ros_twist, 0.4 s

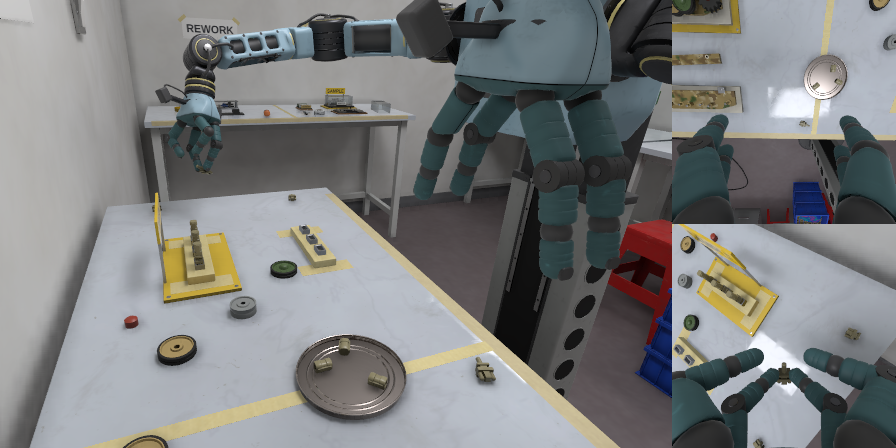R 601 -290 120, 18 41 -89, 56 -79 -25, 34, tips 19 -25 110, 19 25 110, -19 13 132, -19 -13 132. L 437 360 242, 0 0 -100, 0 -100 0, 112, tips 19 66 131, 19 -66 131, -19 -66 131, -19 66 131. Base. Camera 647 564 343, -36 -85 -40, -93 37 4

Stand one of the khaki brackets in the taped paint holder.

right_twist: {linear: {x: -0.003, y: 0.168, z: 0.053}, angular: {x: 1.13, y: -0.84, z: -0.16}}
right_gripper: {position: 0.034}
right_thumb: {thumb_x: 0.000, thumb_y: 0.000, thumb_z: 0.000}
right_index: {index_x: 0.000, index_y: 0.000, index_z: 0.000}
right_middle: {middle_x: 0.000, middle_y: 0.000, middle_z: 0.000}
right_ring: {ring_x: 0.000, ring_y: 0.000, ring_z: 0.000}
left_twist: {linear: {x: 0.000, y: -0.001, z: 0.000}, angular: {x: 0.00, y: 0.00, z: 0.00}}
left_gripper: {position: 0.112}
left_thumb: {thumb_x: 0.000, thumb_y: 0.000, thumb_z: 0.000}
left_index: {index_x: 0.000, index_y: 0.000, index_z: 0.000}
left_middle: {middle_x: 0.000, middle_y: 0.000, middle_z: 0.000}
left_ring: {ring_x: 0.000, ring_y: 0.000, ring_z: 0.000}
cmd_vel: {linear: {x: 0.000, y: 0.000}, angular: {z: 0.000}}
